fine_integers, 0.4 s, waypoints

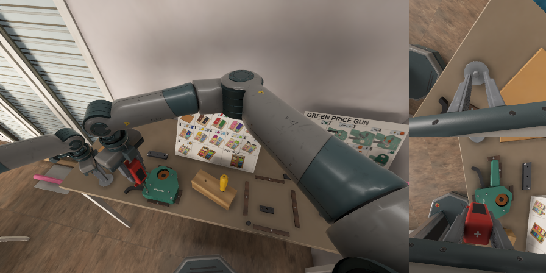R 443 222 226, -1 -2 -100, 85 -52 0, 42. L 541 450 46, 0 0 -100, 88 48 0, 28. Base. Camera 134 2 763, 65 -4 -76, -6 -100 0
44322,22193,22585,27299,15323,-202,4184,54106,44989,4567,15974,27039,7,2799,0,0,0

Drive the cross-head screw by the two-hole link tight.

44619,22954,20889,27341,15350,-40,3182,54082,44855,4598,15904,27167,15,2799,2,26,5
